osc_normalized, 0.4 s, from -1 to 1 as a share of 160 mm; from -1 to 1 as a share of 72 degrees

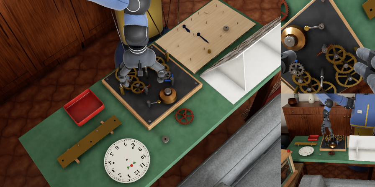R 746 -306 972, -2 -2 -100, -40 -91 2, 107, tips 0 -69 177, 15 60 178, -15 60 178. Camera 1396 -490 1929, -52 14 -84, 39 91 -10

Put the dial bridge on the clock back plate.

[0.162, -0.530, -0.142, -0.008, 0.000, -0.217, -0.03, 0.000, 0.067, 0.000, 0.000, -0.073, 0.000, 0.000, -0.073, 0.000]
